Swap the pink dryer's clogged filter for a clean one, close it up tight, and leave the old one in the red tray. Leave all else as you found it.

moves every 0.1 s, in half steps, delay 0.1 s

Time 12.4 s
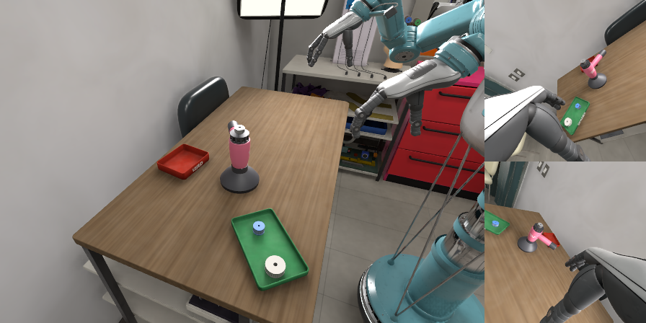C536 R569555457500600500400500503096t515488623i521606624m504606625e641549491 L572562363500600500600500497096t515512623i521394624m504394625e630567328

hold
B503501499
B512503497
B525506495
B537508492
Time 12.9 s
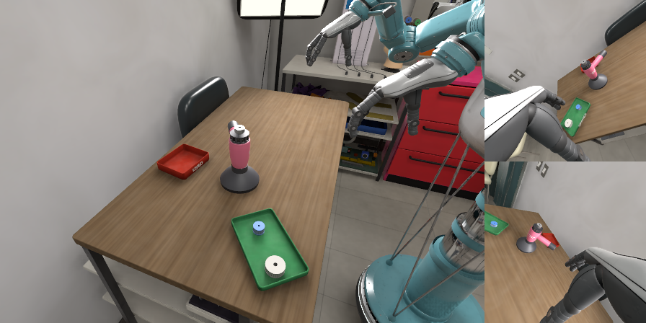C536 R566555457500600500400500503096t515488623i521606624m504606625e639549490 L569561363500600500600500497096t515512623i521394624m504394625e628567328

B546510490
B553512489
B558513487
B560513487
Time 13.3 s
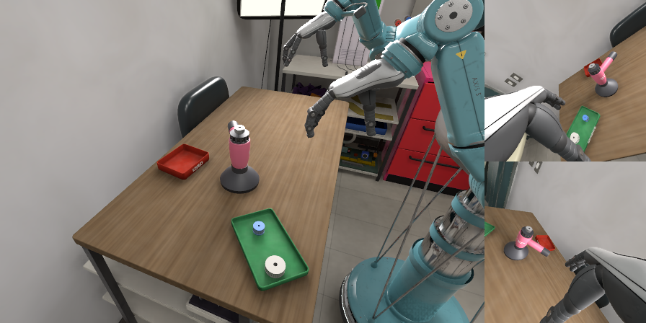C536 R547555456500600500400500506096t515488623i521606624m504606625e622549488 L546561363500600500600500493096t515512623i521394624m504394625e607567326

B559513487
B556513488
B550511489
B542509490
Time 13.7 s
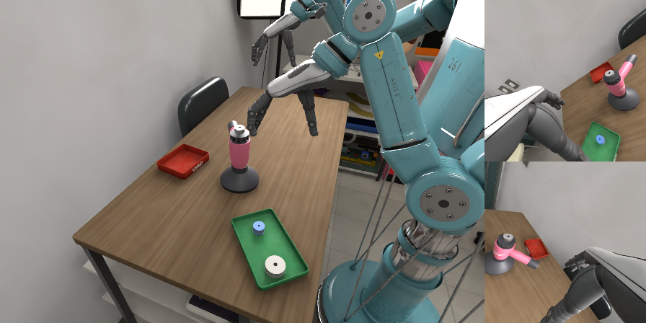C536 R523555457500600500401500510096t515488623i521606624m504606625e600549486 L519562364500600500599500489096t515512623i521394624m504394625e578567325

B533507492
B522505495
B509503498
hold
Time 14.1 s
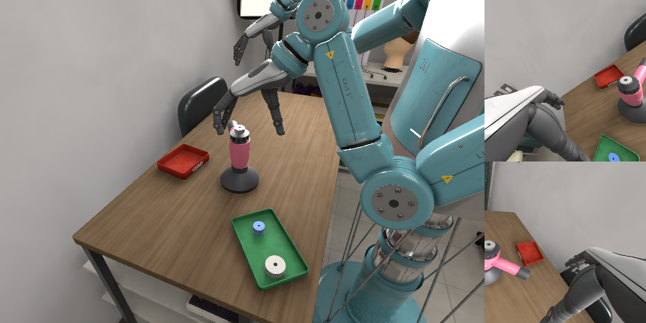C536 R511556458500600500401500512096t515488623i521606624m504606625e587549485 L505562365500600500599500487096t515512623i521394624m504394625e561567325

hold
hold
hold
hold
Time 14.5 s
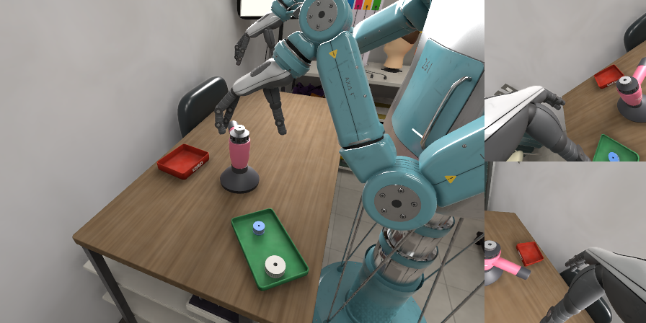C536 R512555458500600500401500512096t515488623i521606624m504606625e587549485 L506561365500600500599500487096t515512623i521394624m504394625e561567324

hold
hold
hold
R496502488500498500500 L500504500504504500500
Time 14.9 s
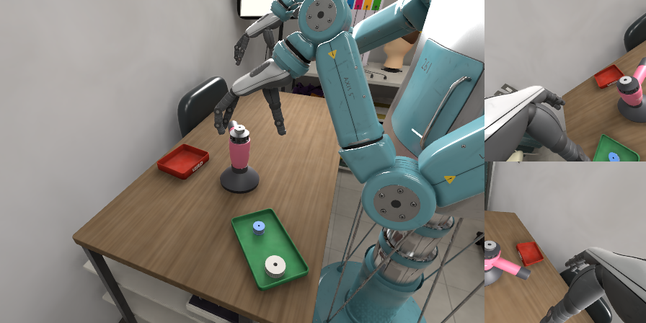C536 R512555458500600500401500512096t515488623i521606624m504606625e587549485 L506561365500600500599500487096t515512623i521394624m504394625e561567324

R493506472500494500500 L499508498511508499500e504506480
R488510445500490500500 L499518498518514496500e506510463
R482516424500488500500 L496524497526520494500e513514451
R478520406500484500500 L496530497534524492500e519516439
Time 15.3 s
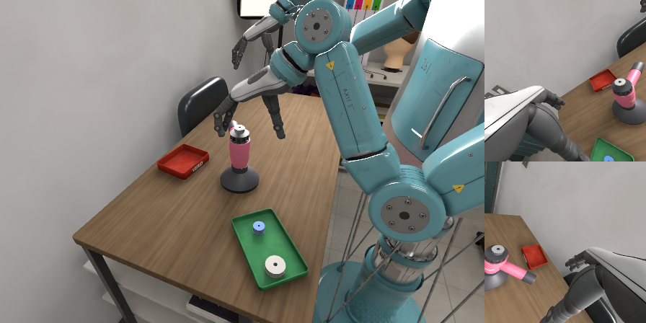C536 R510557450500600500400500507096t515488623i521606624m504606625e584550482 L506564365502600509598500480096t515512623i521394624m504394625e561568320

R474522394500480500500 L496534497538528490500e518514428
R473524388500480500500 L496538497538530486500e515508428
R473522388500480500500 L495536498537528484500e515504445
R476520398500482500500 L495532498535526485500
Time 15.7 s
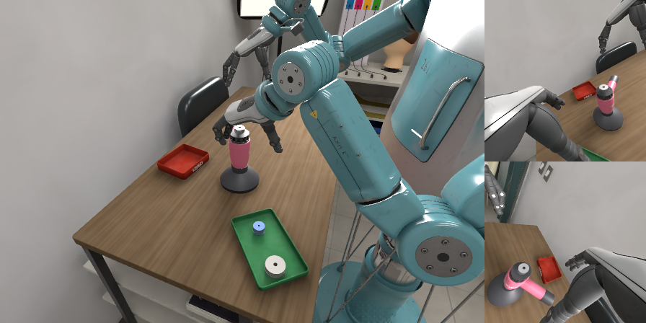C536 R505562427501600500400501494096t515488623i521606624m504606625e575553471 L505571365516593533591499460096t515512623i521394624m504394625e565571306

R480518416500484500500 L496528500529522486500
R486512440499488503500 L496520502520516490500
R490508462499492503500 L498512501513510494500
R496504484
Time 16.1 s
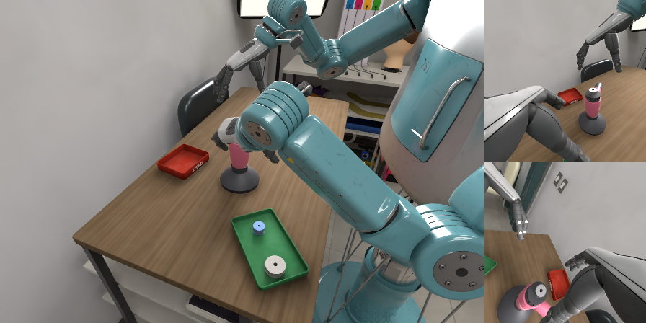C536 R501565411500600501401500483096t515488623i521606624m504606625e568554460 L505576366529584547585500447096t515512623i521394624m504394625e567572302

R500500496
L501500502500500500500
hold
hold
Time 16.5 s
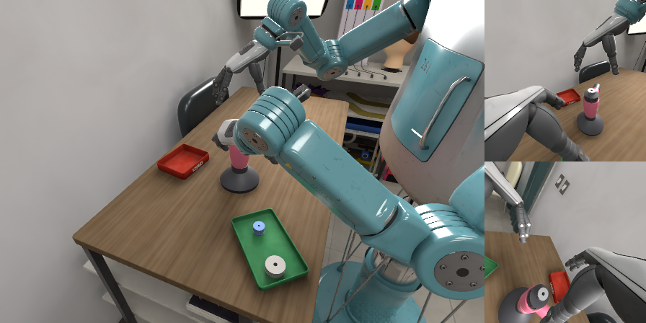C536 R500565410500600500402500482096t515488623i521606624m504606625e568554459 L505576366530583548584500446096t515512623i521394624m504394625e567572302

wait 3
R500498500e493506499 Le493508499
Re488512499 Le488514499
Re486514498 Le487518500
Re484514499 L498496501e485520501
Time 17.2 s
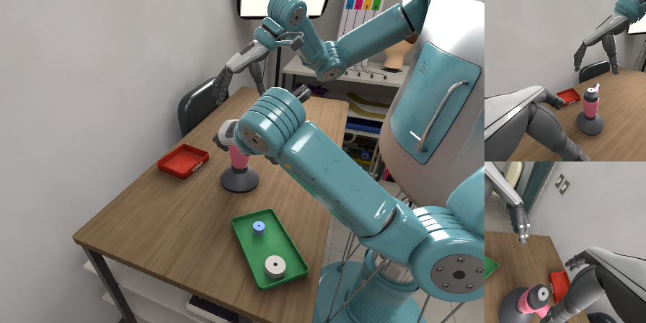C536 R501565410500600500402500482096t515488623i521606624m504606625e567556459 L505577366531583547584500446096t515512623i521394624m504394625e566573302

Re481518498 Le481524503
Re479520497 L500498500e479526502
Re476522496 Le477528503
Re473522496 Le475530504
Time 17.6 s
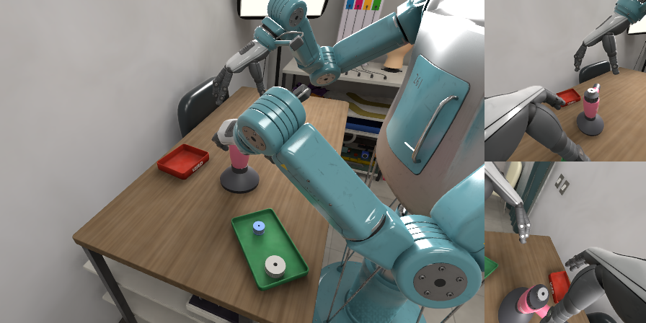C536 R500565410500600500402500482096t515488623i521606624m504606625e563559458 L505576366530583547584500446096t515512623i521394624m504394625e563578303

R500498500e472522494 Le473530504
Re472522494 L500498500e472530503
Re472520494 Le470530504
Re472520494 Le470528506
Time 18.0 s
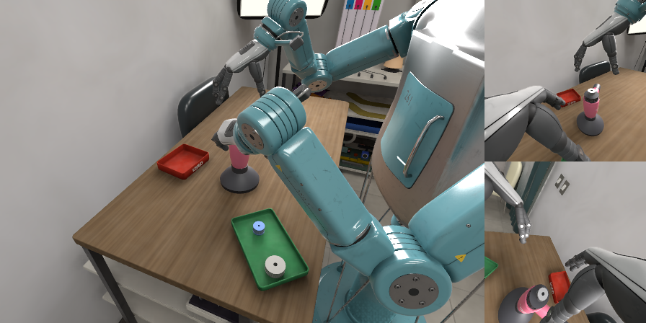C536 R500565410500600500402500482096t515488623i521606624m504606625e558564457 L505576366530583547584500446096t515512623i521394624m504394625e557585303

Re472518494 Le470528506
Re472518494 L500500500e470526506
R500500500e471512501 Le470526506
Re472504512 L500500500e468526507
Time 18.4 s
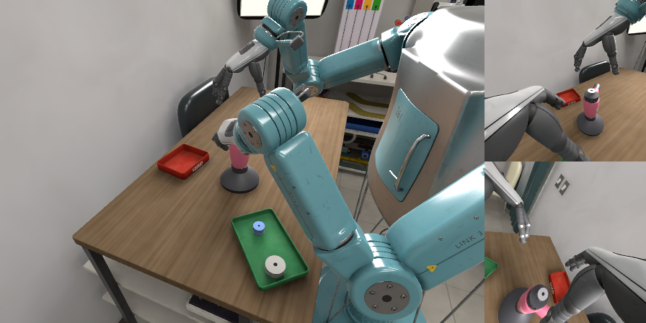C536 R500565410500600500402500482096t515488623i521606624m504606625e552569456 L505576366530583547584500446096t515512623i521394624m504394625e551591304

Re476496519 Le470522506
Re481494521 L500500500e476518505
R500502500e486494516 L500502500e480514505
Re490496512 Le484512504
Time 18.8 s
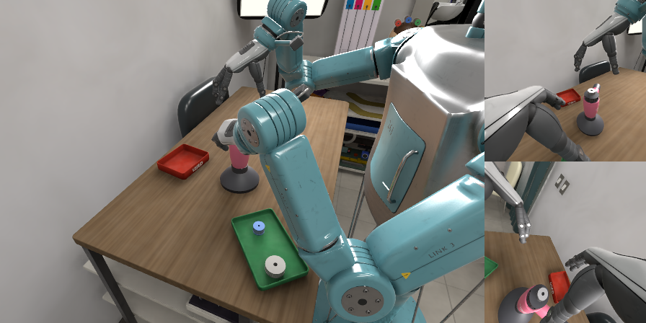C536 R500565410500600500402500482096t515488623i521606624m504606625e547569459 L505576366530583547584500446096t515512623i521394624m504394625e545596306

hold
Re496498504 Le494504501
hold
hold
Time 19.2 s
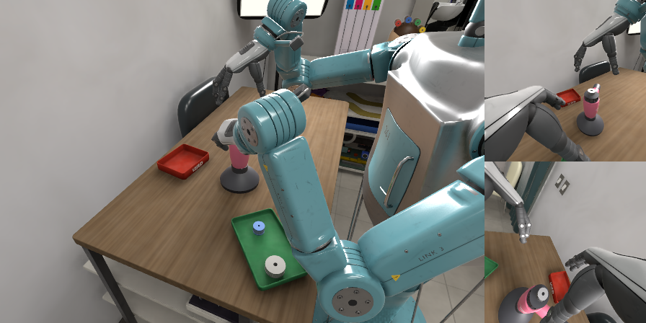C536 R501565410500600500402500482096t515488623i521606624m504606625e545568461 L505576366530583547584500446096t515512623i521394624m504394625e542597306

hold
hold
E503502
E522511
E551526
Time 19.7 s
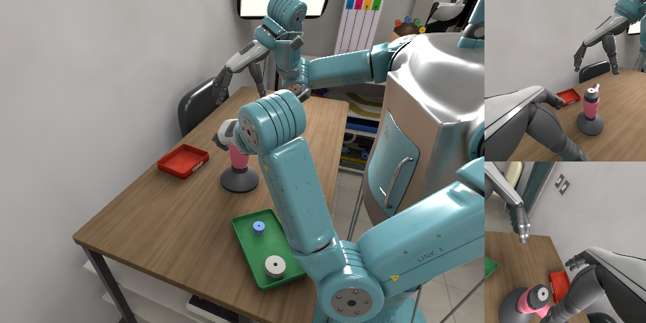C536 R500565410500600500402500482096t515488623i521606624m504606625e545568461 L505576366530583547584500446096t515512623i521394624m504394625e542598306

E578539
E589545
E578539
E550525
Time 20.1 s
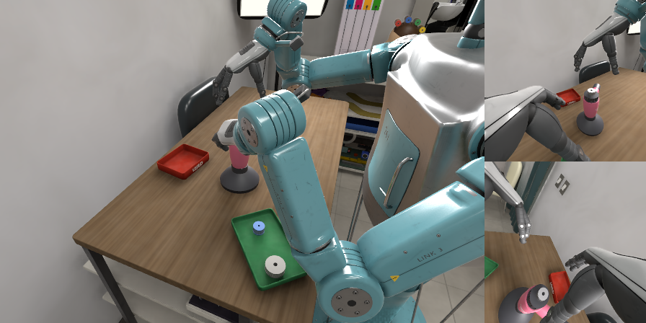C536 R500565410500600500402500482096t515488623i521606624m504606625e545568461 L505576366530583547584500446096t515512623i521394624m504394625e542598306

hold
hold
hold
hold
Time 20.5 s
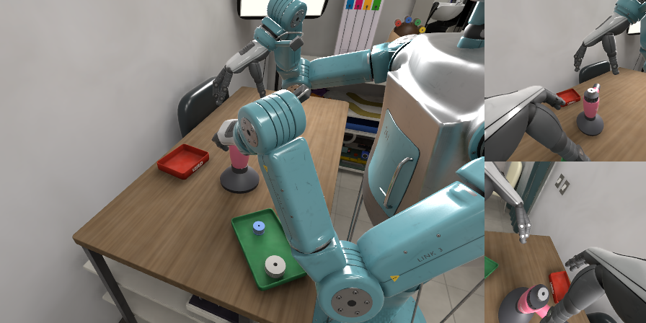C536 R500565410500600500402500482096t515488623i521606624m504606625e545568461 L505576366530583547584500446096t515512623i521394624m504394625e542598306

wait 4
Ri501500500m501500500
Ri502500500m502500500
hold
hold
Ri501500500
hold
hold
R500502500500506500500t500503501i500494501m500497500e500494504 L494508506506500496500t500497501i500503501m500503500
R500502500500514500500t500508501i500488501m500491500e498486508 L486518514512500492500t500496501m500502500e510510494
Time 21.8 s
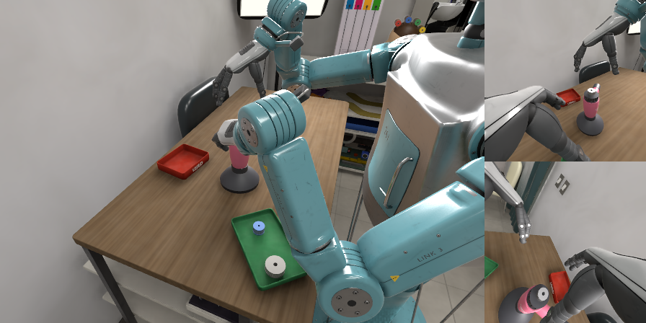C536 R500565410500600500402500483096t515488623i524605624m506606625e545568461 L505577366531582548584500446096t515512623i521394624m504394625e542598306

R498504500500526500500t500511501i500486501m500488500e498472514 L476530526522500486500t500483504i500510503m500506501e516514484
R498506500500538500500t500512500i500488500m500488500e496456518 L466542536532500480500t500497501i500502501m500501500e522518486
R500506498500548500500t500511500i500489500m500488500e494436520 L456556548540500474500t500487502i500508502m500505500e526522498
R500508500498554500500t500512500i500489500m501488500e494422516 L452564556546500472500t500506498i500497499m500501499e522520504
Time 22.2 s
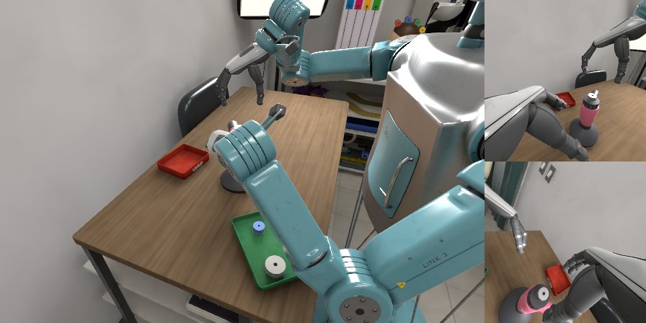C536 R500566410500600501400500505075t515501624i524589626m506593625e544562464 L499583373540568561584500445088t515502626i521401626m504398626e545600304

R498508500498556500500t500512500i500496500m501488500e494416508 L452566560548500470500t500498500i500499500m500502500e514514508
R498508500498556500500t500505500i500496500m500495500e494414496 L456564562546498472500t500509498i500494498m500499500e504506514
R498508500500556500500t500504500m500496500e494416484 L468556560538498476500e500502518
R498508500500558500500t500502500e496422474 L482546554528498482500e498500520
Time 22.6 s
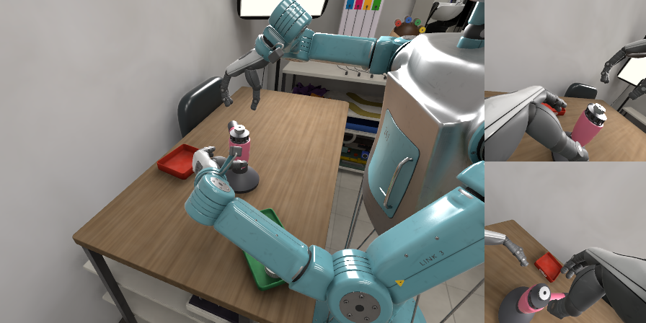C536 R500568409500600500410500545055t515512624i524581626m507581625e543545465 L490596387552534578583499445089t515504625i521401626m504400625e548603306

R498508500500558500500t500513499i500493499m500493499e496430468 L494530542516498490500e500502516
R500508500498556500500t500501500i500499500m500499500e496438462 L502516528508498496500e502502508
R500508500498556500500t500499500e498448460 L504506514
R498508500500558500500e498454456
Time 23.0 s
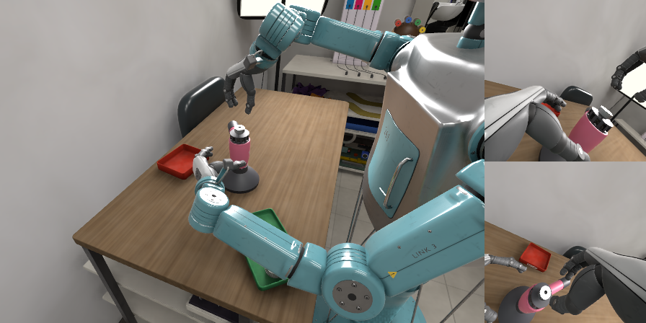C536 R500570410501600500437501578044t515518624i524577625m506578625e542530459 L489601395553521582584500445094t515508624i521399625m504399625e547603310

R498510498500558500500e496464452
R498512498500556500500e498472454 Le500502496
R500514500500556502500e498478456
R500518500500554502500e496488456
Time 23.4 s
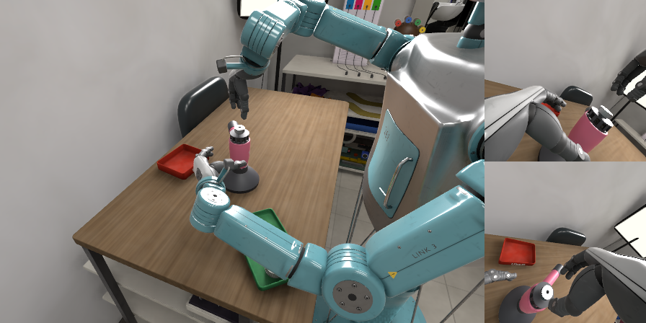C536 R500573410500600500475501597049t515514624i524579626m507579625e541521449 L489601395553522582584500446094t515508624i521399625m504399625e547603309

R500524500500550500500e496494462
R498526500500542498500e498492462
R500518500500530500500e498494472
R500514500500520500500e500496482
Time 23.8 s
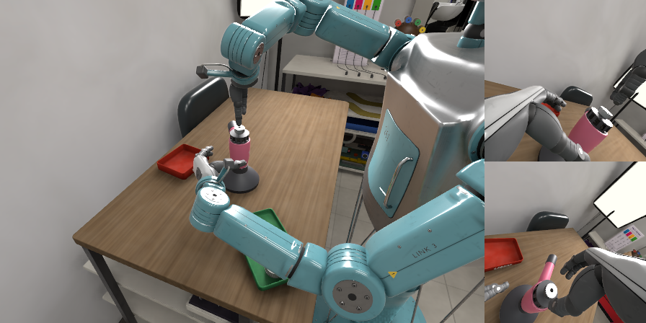C536 R500578409500600500509500600050t515514624i524579626m507579625e541519441 L490601395553522582584500446094t515508624i521399625m504399625e547603309

R500506500e502494492
Re500498496
hold
hold
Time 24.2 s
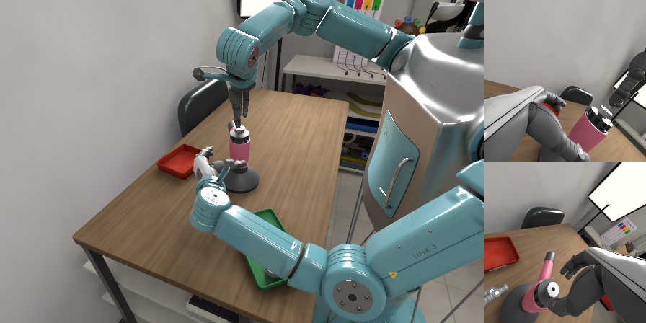C536 R500579409500600500515500599050t515514624i524579626m507579625e541518438 L490601395553522582584500446094t515508624i521399625m504399625e547603309

L504500506t500497500i500503500m500503500
L508504514t500494500i500505500m500505500e502498500
L514508524i500505500e502498498
L518510532t500495500i500505500m500505500e504502504
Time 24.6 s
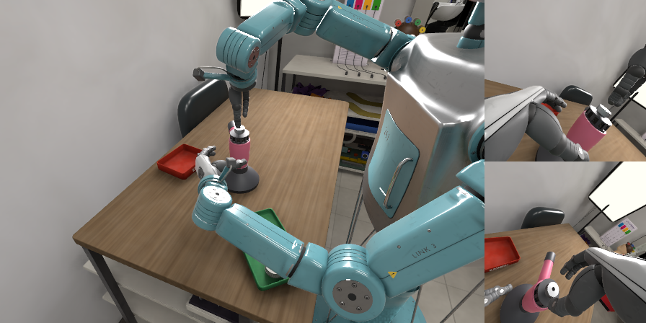C536 R500579409500600500515500599050t515514624i524579626m507579625e541518438 L491601397553522582584500446086t515503624i521403625m504403625e548603309

L526512542t500495500i500505500m500505500
L530512546t500495500i500505500m500505500
L526512542t500495500i500505500m500505500
L522508536t500495500i500505500m500505500
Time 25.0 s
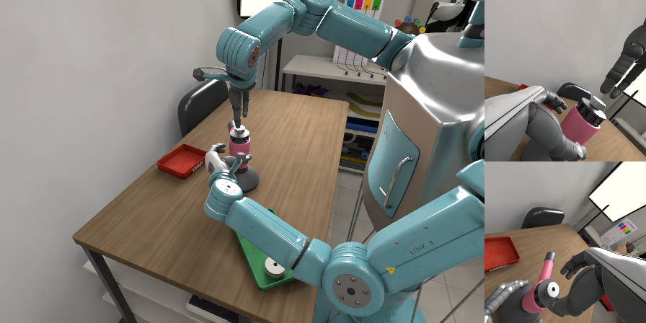C536 R500579409500600500515500599050t515514624i524579626m507579625e541518438 L496604405553522582584500446074t515498624i521409625m504408625e549605312

L514506524t500495500i500505500m500505500
L510504514t500495500i500505500m500505500
Lt500495500i500505500m500505500
Lt500495500i500505500m500505500
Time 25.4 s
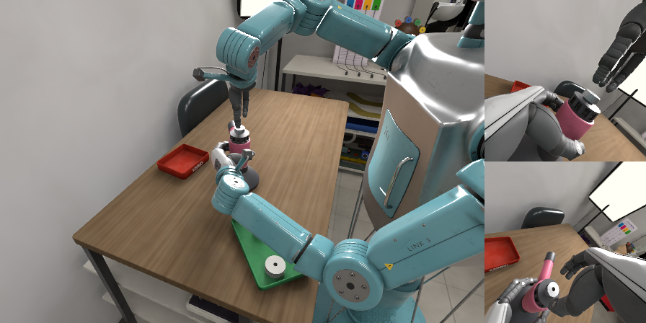C536 R500579409500600500515500599050t515514624i524579626m507579625e541518438 L499605410553522582584500446063t515492624i521415625m504414625e551606314

L500500500t500496500i501500500m500505500
Lt500501500i500499500m500505500
Lt500501500m500502500
Lt500487499i499510499m500504499
Lt501472496i500518498m500509498
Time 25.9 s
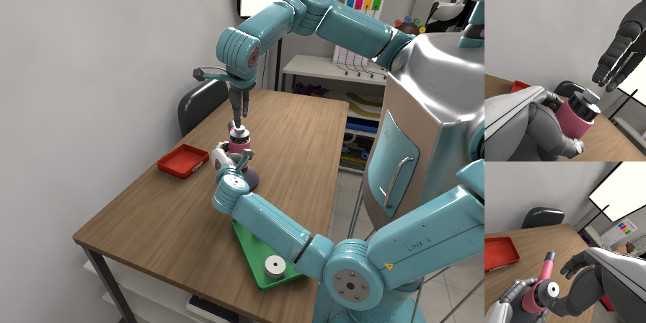C536 R500579409500600500515500599050t515514624i524579626m507579625e541518438 L499605410553522582584500446059t515491624i521415625m504419626e551606315

Lt503462491i500525496m500513497
hold
Lt503463490i499525495m500515496
hold
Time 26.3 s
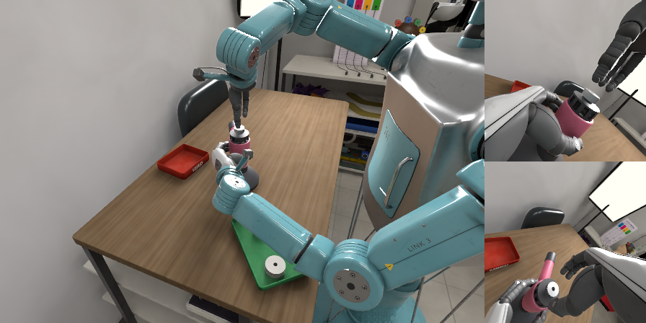C536 R500579409500600500515500599050t515514624i524579626m507579625e541518438 L499605410553522582584500446053t515486624i521419625m504419625e551606314

Lm500516496
Rt500503500i500497500m500497500
R500504500t500505500i500495500m500495500
R500510500i500495500m500495500
R498518502500500502500t500504500i500494500m500495500e500498496
R498522502t500504500i500494500m500495500e500496492
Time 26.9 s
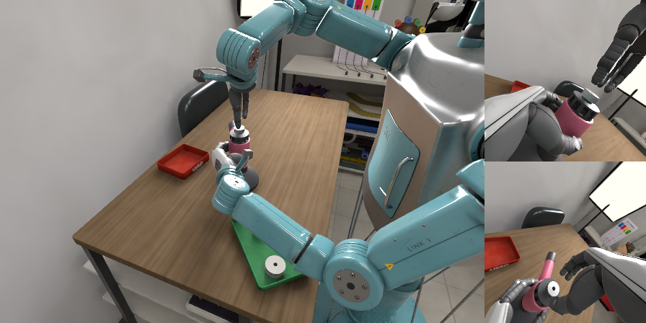C536 R500580409500600500515500599042t515518624i524575626m507575625e541519438 L499605410553522582584500446052t515486624i521419625m504419625e551606315

R498524500t500504500i500494500m500495500
R498524500t500504500i500494500m500495500
R498518500502500500500t500504500i500494500m500495500
R500510500t500504500i500494500m500495500
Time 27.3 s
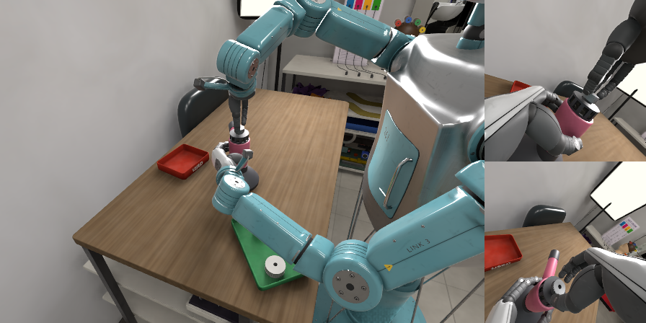C536 R499585410499600500515500599031t515522624i524568626m506569625e540519437 L499605410553522582584500446052t515486624i521419625m504419625e551606314

R500504500t500504500i500494500m500495500
R500502500500498500500t500505500i500499500m500495500
R500502500500488500500t500502500m500499500
R500500500500476500500t500508498i499494498m500496498
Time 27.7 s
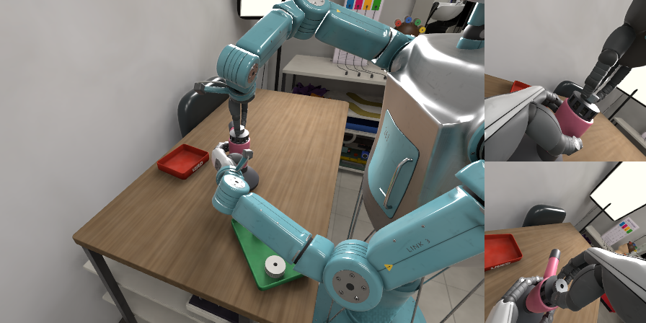C536 R499586410500600501515499599023t516526625i524563626m507564626e540520437 L499605410553522582584500446052t515486624i521419625m504419625e551606314

R500500500500462500500t501517495i499489496m499493496
R500500500500448500500i499489497m499492497
R500500500500442500500i498489497
R500500500500442500500i498490497
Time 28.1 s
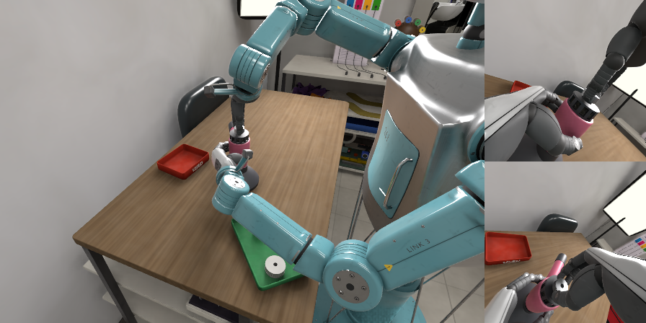C536 R499586410499600501488499599020t516528624i524562625m506563625e541518441 L499605410553522582584500446052t515486624i521419625m504419625e551606314

R500500500500444498500t501518495i498489497m500492497
R500500500500444498500t500516495i498490497m500493497
R500500500500444500500
R500500500500444500500
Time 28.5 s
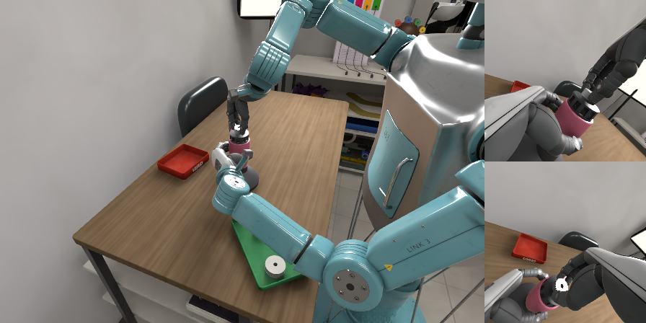C536 R499586410500600501448499585019t516528624i524562626m506563625e544515449 L499605410553522582584500446052t515486624i521419625m504419625e551606314

R500500500500444500500
R500500500500444500500
R500500500500452500500e518496542
R500500500500464498500
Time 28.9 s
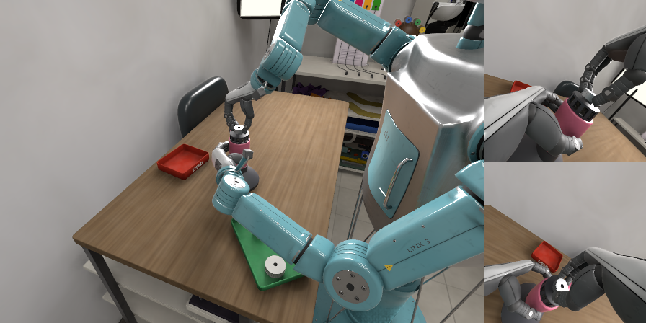C536 R499586410499600501417499556020t515527624i524562626m506563625e547515459 L499605410553522582584500446052t515486624i521419625m504419625e551607314

R500500500500480498500
hold
hold
R500500500500476500500t500515496m500494498
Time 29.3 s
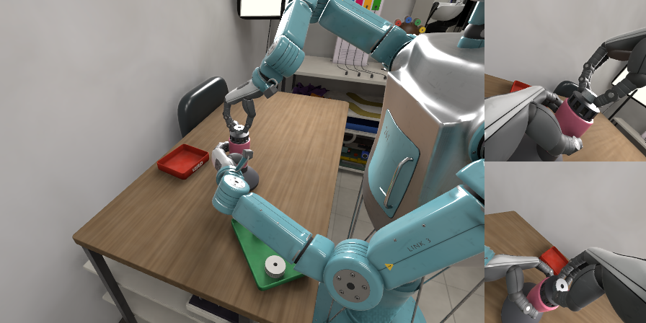C536 R499586410500600501409499541020t515527624i524562626m506563625e549514463 L499605410553522582584500446052t515486624i521419625m504419625e551606314

R500500500500448500500t500513497i499491497
R502500502500418500500t500512497i499492497m500495498e534514568
R502502500500398498500t500513497
R502502502500400498500t501514497i498492498m500494498e538514560
